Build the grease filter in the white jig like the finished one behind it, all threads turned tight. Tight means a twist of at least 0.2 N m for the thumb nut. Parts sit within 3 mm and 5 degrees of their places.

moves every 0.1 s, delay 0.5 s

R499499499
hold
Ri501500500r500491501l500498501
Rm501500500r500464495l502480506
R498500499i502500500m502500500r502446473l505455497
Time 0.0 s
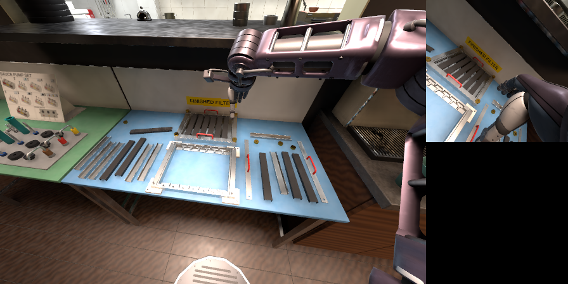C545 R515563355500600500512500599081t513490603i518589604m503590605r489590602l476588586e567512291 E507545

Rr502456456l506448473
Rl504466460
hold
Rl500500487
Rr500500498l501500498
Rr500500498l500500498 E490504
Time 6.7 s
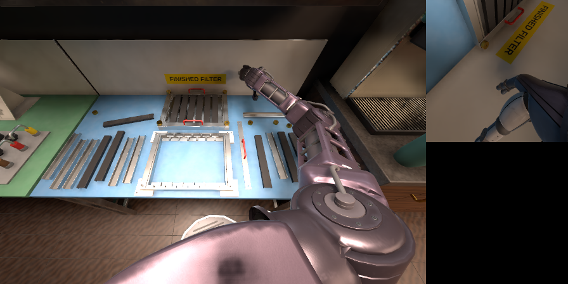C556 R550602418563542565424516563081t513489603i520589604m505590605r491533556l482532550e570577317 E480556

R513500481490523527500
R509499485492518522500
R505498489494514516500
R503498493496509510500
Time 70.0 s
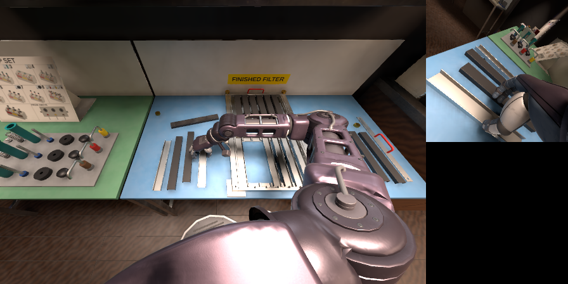C556 R487632324499600500400499499040t513513605i520566605m505566605r492534556l482533550e575577314 E480556

R499507499
R499502499
hold
hold
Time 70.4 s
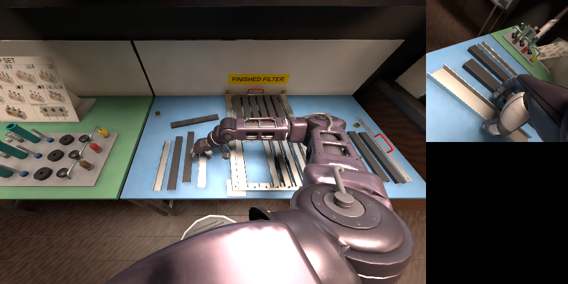C556 R488637324500600499400500499040t513513605i520566605m505566605r492534556l482533550e574579314 E480556

Rt500507500i500495500m500495500
hold
Rt500507500i500495500m500495500
Rt500506500i500495500m500495500
Rt500500499i500495500m500499500
Rt500504499i500498500m500499500
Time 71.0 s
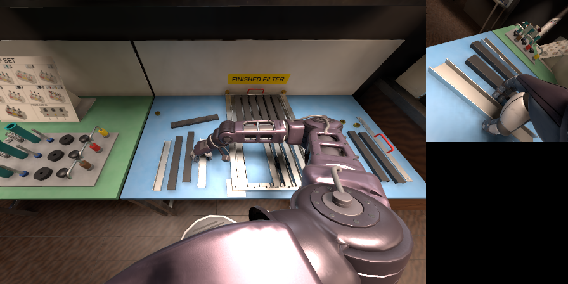C556 R488640324500600500400500499040t513513605i520566605m505566605r492534556l482533550e574581313 E480556

Rt501511498i499497499m500496499r500500498l500500499
Rt501517496i499495498m500494498l500500498
Rt501517495i499493498m500493497r500500497l501500498
Rt501516496i499492498m500492497l501500498
Ri499491498r500500498l501500498
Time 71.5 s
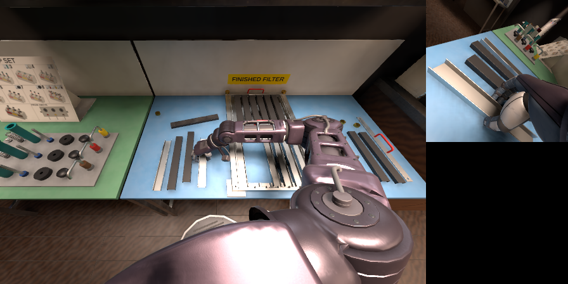C556 R488640324500600500400500499030t513518605i520560606m505560606r492534556l482533550e574581313 E480556

Rr500500498
R500494500r500500498l500500498
R500485500
R502474499m499492498r500500498l500500498
R508464499
R521467499
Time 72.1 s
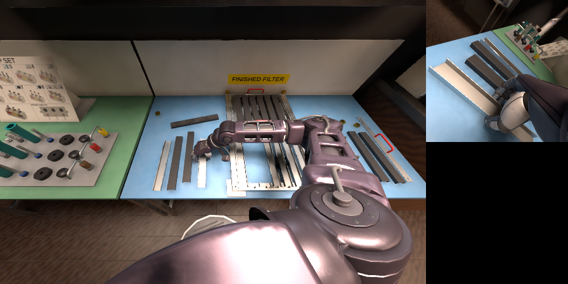C556 R488640324500600500400500499027t513520604i520560605m506560605r492534553l483533547e574581313 E480556

R539480499r500501498l500501499
R552493499
R556498499
R556500499
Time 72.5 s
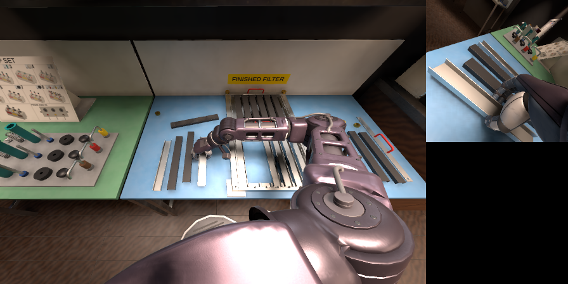C556 R488635324500600500400500499027t513520604i520560605m506560605r492534551l482533545e575578313 E480556

R555500499r499501499l500501499
R555500499499500500500
R555499500
R556499500
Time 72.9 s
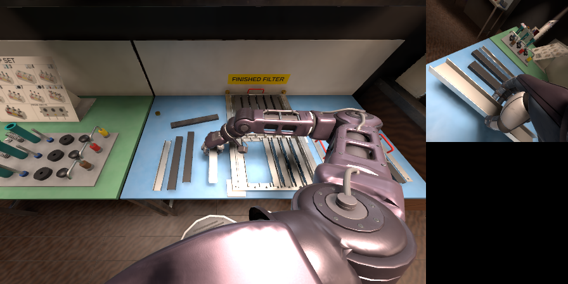C556 R502626324500600501400500499027t513520604i520560605m505560605r492534549l482534544e587569307 E480556

R555500500
R546507499
R531517499
R517519500
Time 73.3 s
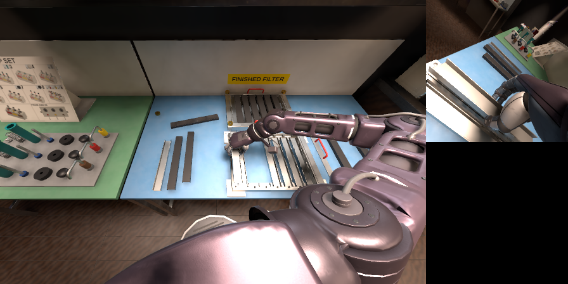C556 R525626324500600500400500499027t513520605i520560605m505560605r491535548l482535543e601560293 E480556

R506511500
hold
hold
hold
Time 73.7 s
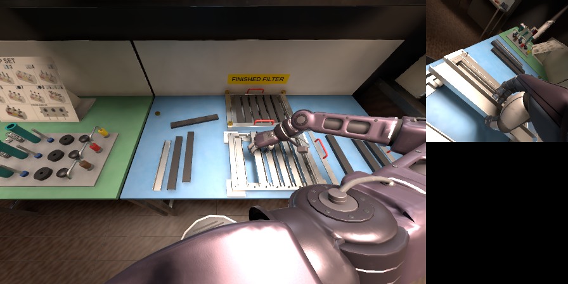C556 R547626324499600500400499500027t513520605i520560605m505560605r491535547l482535543e607551283 E480556

hold
R499500500
R499503500
R499507500501499500500
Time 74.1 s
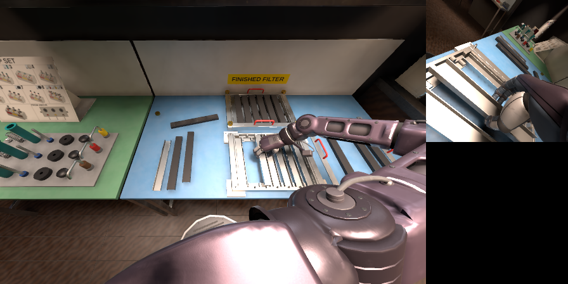C556 R552632324500600500400500499027t513520605i520560605m505560605r491535547l482535543e607551282 E480556

R498510501
R499511501
R499510500
R499510499
R499507500
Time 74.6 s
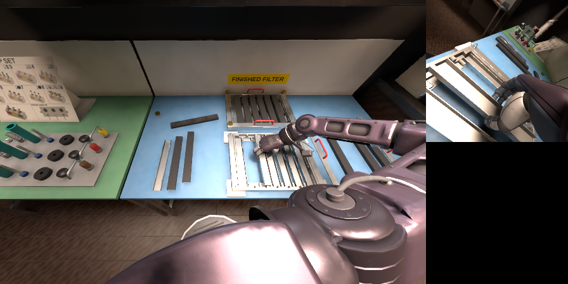C556 R551632324500600500400500499027t513520605i520560605m505560605r491535547l482535543e607552283 E480556

R499504500
hold
hold
hold
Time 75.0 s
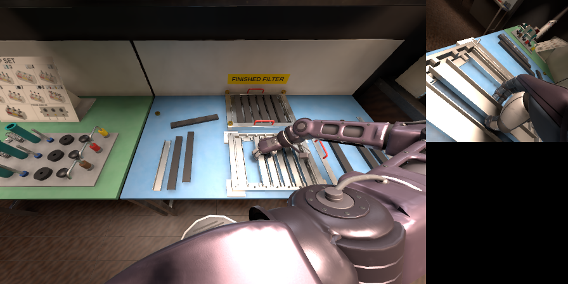C556 R551636324500600500400500498027t513520605i520560605m505560605r491535547l482535543e606554284 E480556

Rt500508499i500496500m500496499
Rt501500500i500499500m500499500
Rt500498500i500502500m500502500
Rt500496500i500504500m500504500
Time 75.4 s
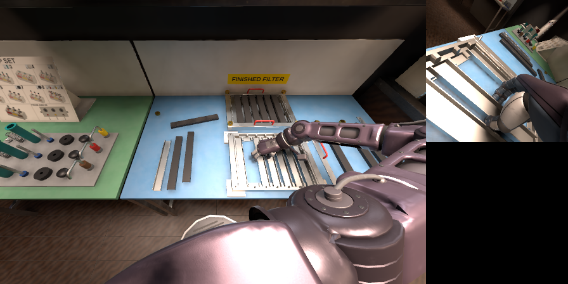C556 R551639324500600500400500498027t513520605i520560605m505560605r491535547l482535543e605555285 E480556

hold
Ri500501500m500502500
Rt500497500
Rt500496500
hold
Rt500495500
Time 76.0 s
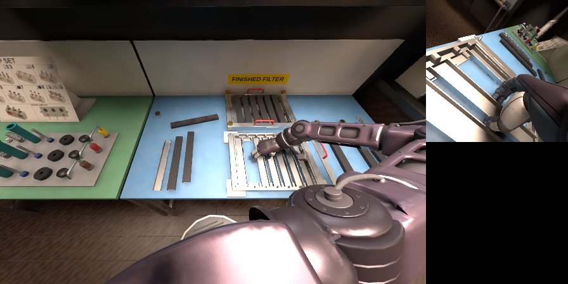C556 R551639324500600501400500498032t513518605i520563605m505563605r491535547l482535543e606555285 E480556

R500496499
R500489499t500495500
R496483500t500495500
R488478500
R473481499t500499500r500499503l500498502
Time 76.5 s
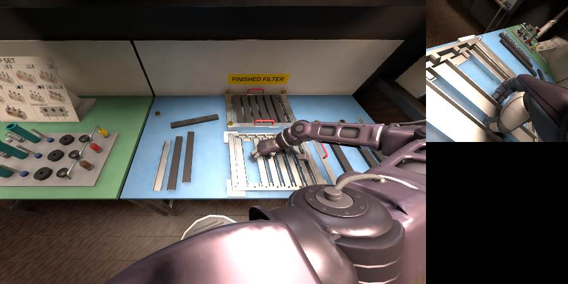C556 R551639324500600501400500498033t513518604i520563605m505564606r491535547l482535543e606555285 E480556

R456490498t500501500l500498505
R444497498500500501500t500502500r501498504l500499503
R439499498500501501500r500499505l501500502e483522528
R439499498l501500501e479522531
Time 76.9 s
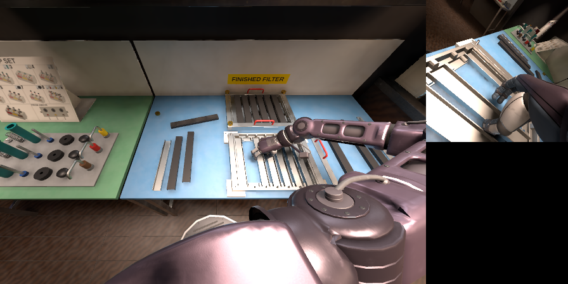C556 R550634324500600501400500498038t513513604i520563605m505564606r491535547l482535543e606553284 E480556

R440499498e473522534
R441500497l500500501
R441499497500501501500r500500501l500500501
R440499497l500500501
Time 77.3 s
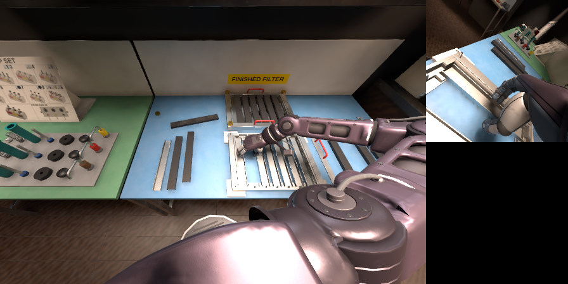C556 R533630324499600501400499498037t513514604i520563605m505564606r492534551l482533546e604557288 E480556

R440499498l500500501
R441500498l500500501
R441500498l500500502
R441499497500501501500
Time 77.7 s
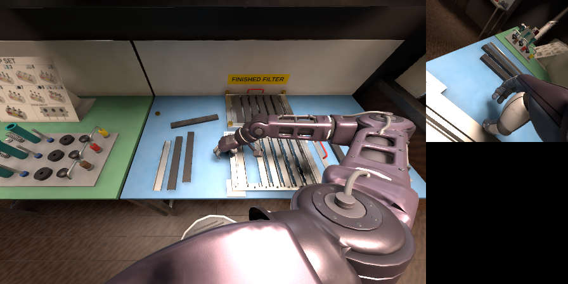C556 R509630323499600500400499499037t513514604i520563605m505564606r491533554l482533548e593566302 E480556

R441499497
R442499497
R441499497501500501500
R446501497e449506506
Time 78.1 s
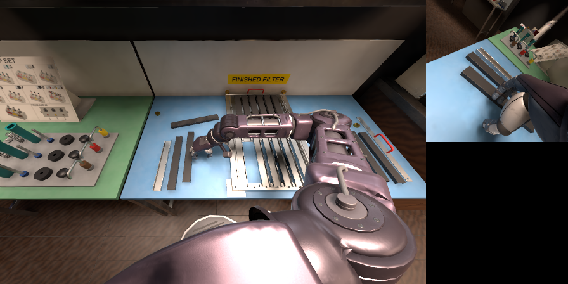C556 R485630322499600500400499500037t513514604i520563605m505564606r491533555l482533549e576576314 E480556

R455505498e458505502
R470506498e472504500
R486504499
hold
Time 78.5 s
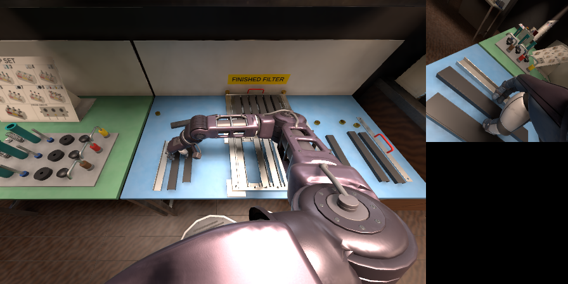C556 R461630321498600500400498501037t513514604i520563605m505564606r491533555l482533550e554583321 E480556

R500500499
hold
R499501499t500498500i500502500m500502500
R499508499500500501500
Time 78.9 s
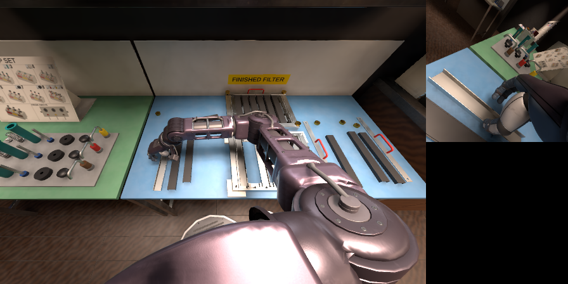C556 R445632320498600500400498501037t513514604i520563605m505564606r491533555l482533550e537585322 E480556

R500515499i500502500
R500518499
R499517499
R499510499500501500500
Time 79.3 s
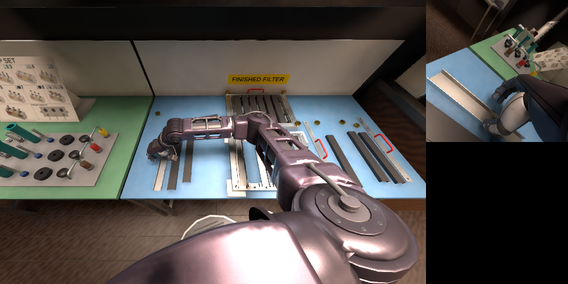C556 R445632320497600500400497501037t513514604i520563605m505564606r491533555l482533550e535586322 E480556

hold
hold
R500500499
hold
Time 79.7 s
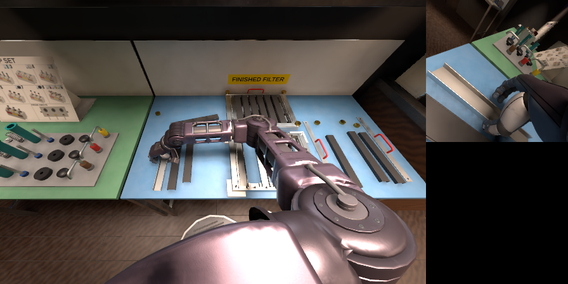C556 R445638321497600500400497501040t513513604i520565605m505566606r491533555l482533550e536588321 E480556

Rt500505500i500495500m500494500
hold
Rt500505500i500495500
Rt500504500i500495500m500494500
Rt500504500i500495500m500494500
Rt500502500i500499500m500498499
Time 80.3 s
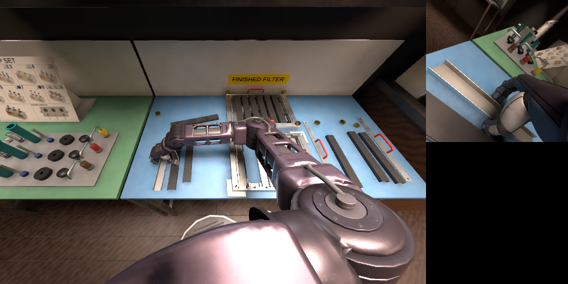C556 R445640321496600500400496502040t513513604i520565605m505566606r491533555l482533550e536590320 E480556

Rt501509498i500497499m500497498r500501499l501500499
Rt501515496i499495498m500495497r500500497l501500498
Rt501516496i499494498m500494497
Ri499492498m500492497r500500498l501500498
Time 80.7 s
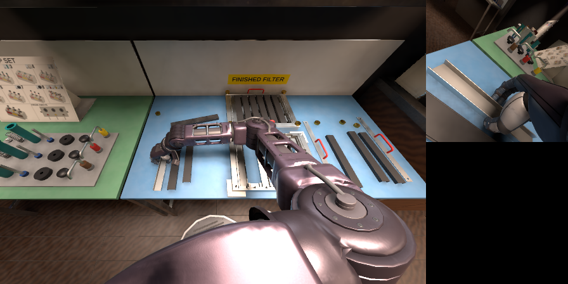C556 R445640321497600500400497502030t513517604i520560606m505560606r491533555l482533550e536590320 E480556

Rr500500498l501500498
Rm500492498r500500498
R499494499r500500498l500500498
R499485499
R502474500r500500498l500500498
R507465499
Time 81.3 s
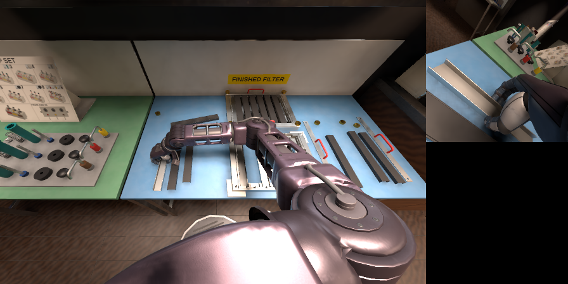C556 R445640321497600500400497502027t513519604i520559605m505559605r492534552l483533548e536590320 E480556

R520467500
R537480500r500501498l500501499
R550492500
R554498500499499500500
R555500500e554486489
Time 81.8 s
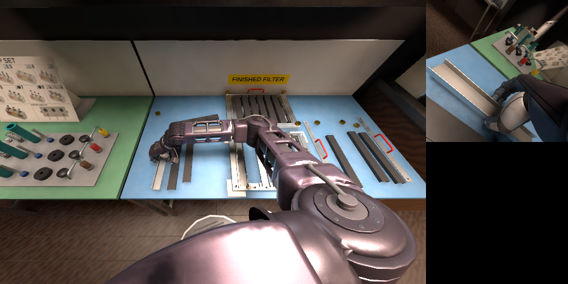C556 R445635321497600500400497502027t513519604i520559605m506559605r492533550l482533546e536587321 E480556

R555500501r500501499l500501499
R556500501
R555501500
R555501500
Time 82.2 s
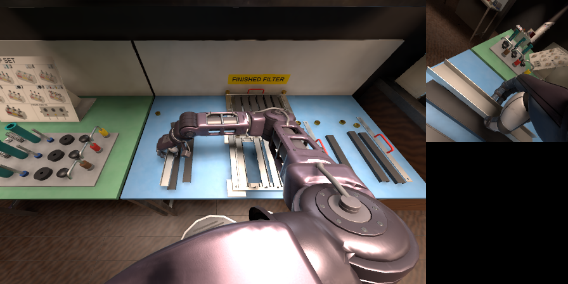C556 R458625321496600500400496502027t513519604i520559605m506559605r492534548l482534544e550582322 E480556

R555500501500499499500r499501500
R555500501
R555500501
R556500501500500500500
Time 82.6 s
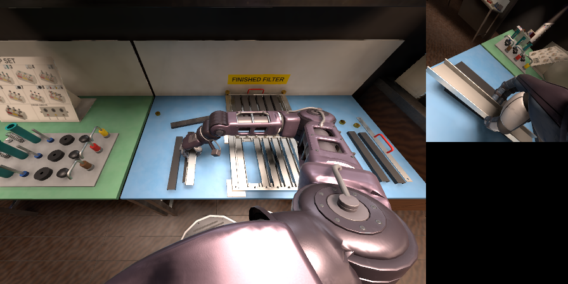C556 R481625322496600500400496501027t513519604i520559605m506559605r492535547l482535543e571577316 E480556

R555500501
R554500501
R553501501
R545507501
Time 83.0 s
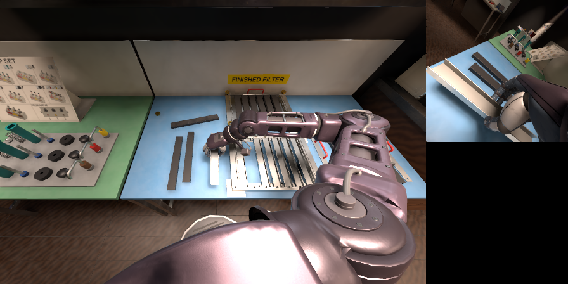C556 R503626322496600500400496500027t513519604i520559605m506559605r491536547l482535543e589569305 E480556

R531517501
R516519501
R505511500
hold
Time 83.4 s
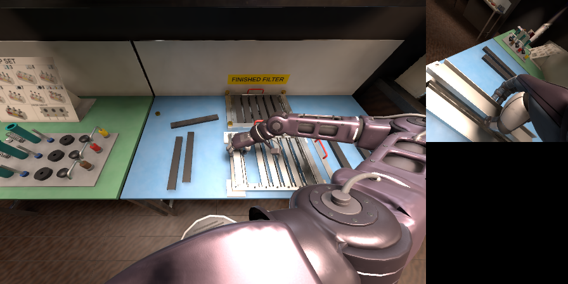C556 R526626323496600500400496500027t513519604i520559605m506559605r491536547l482535543e602559292 E480556

R499500499
hold
R499500500500499500500
R498504501500499499500
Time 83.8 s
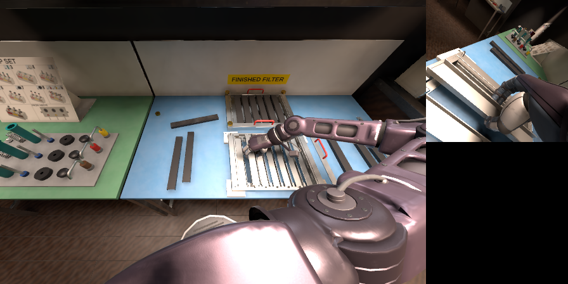C556 R540631324496600500400496500027t513519604i520559605m506559605r491536547l482535543e605555286 E480556

R498508501
R498510501
R499510500
R499509499
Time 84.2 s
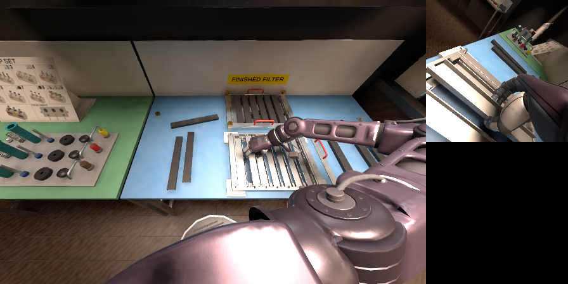C556 R541632324496600500400496500027t513519604i520559605m506559605r491536547l482535543e605555286 E480556

R499508499
R499505500
hold
hold
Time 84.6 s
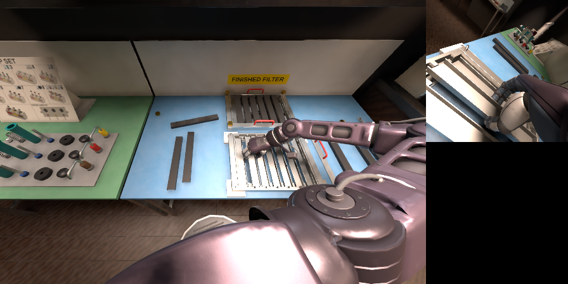C556 R540635324497600500400497499027t513519604i520559605m506559605r491536547l482535543e604557288 E480556

hold
Rt501508499i500496500m499496499
Rt500501500i500499500m500499500
Rt500498500i500502500m500502500
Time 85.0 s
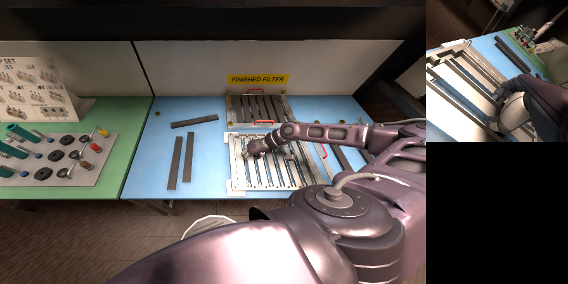C556 R540638324497600500400497499027t513519604i520559605m506558605r491536547l482535543e603558289 E480556

Rt500498500i500503500m500503500
hold
Ri500501500
Rt500498500
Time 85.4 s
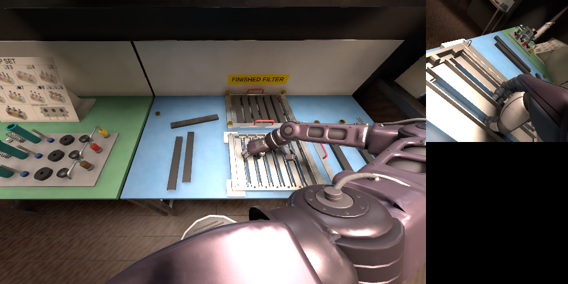C556 R540638324497600500400497499028t513519604i520559605m506559605r491536547l482535543e603558289 E480556

Rt500497500m501503501
Rm501504501
hold
R499497499t499496500
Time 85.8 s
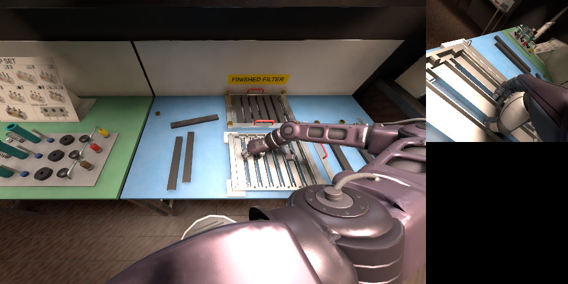C556 R540638324497600500400497499030t513518604i520561605m505559605r491536547l482535543e603558289 E480556

R499491499m500505501
R495484500t499496500
R487479500t500499500m500501500r500499501l500500501
R473482499t500501500i500501500m500499500r501498503l500499503
R455490499t500502500r500499505
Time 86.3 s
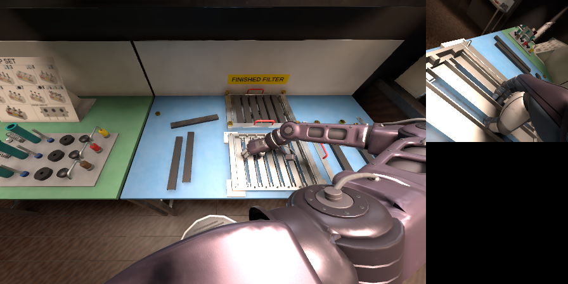C556 R540638324497600500400497499030t513518604i520561605m506560605r491536547l482535543e603558289 E480556

R444497499500499499500m499499500l501499504
R440499500r500500502e474522534
R440500499r500500502l500500502
R440499498
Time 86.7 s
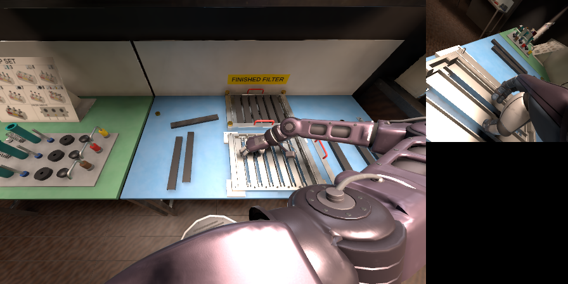C556 R537632324497600500400497499036t513514604i520561605m506564606r491535548l481535543e604557288 E480556

R440500498r500500502l500500501
R440499499500501499500r500500502
R441499499
R440499498l500500501
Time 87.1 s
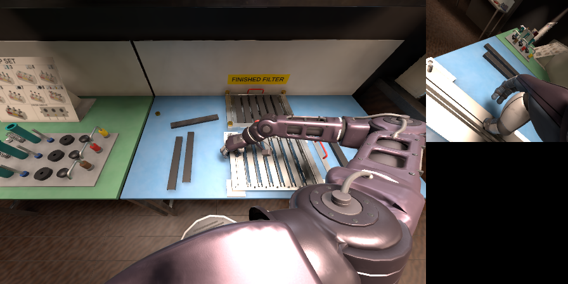C556 R515630324498600500400498498034t513516604i520562605m505563606r491534552l482534548e597564298 E480556

R441500498r500500501
R441500498501500500500
R446501498
R455505498l501499500
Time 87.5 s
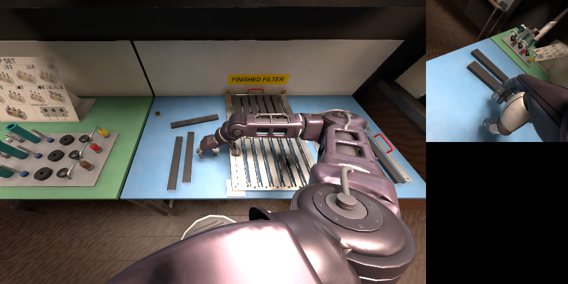C556 R491630323499600500400499499034t513516604i520562605m505563606r491534554l482534549e581574311 E480556

R471506499e472504505
R487504499500500500500
hold
hold
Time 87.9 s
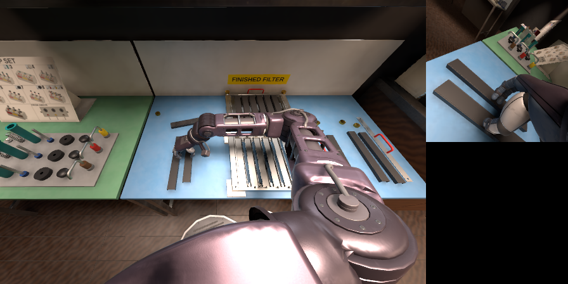C556 R468631323500600500400500499034t513516604i520562605m505563606r491534555l481534550e560581320 E480556

R500508499t500497501i500503500m500503500
R500516500
R500519501t500498500
R500516501
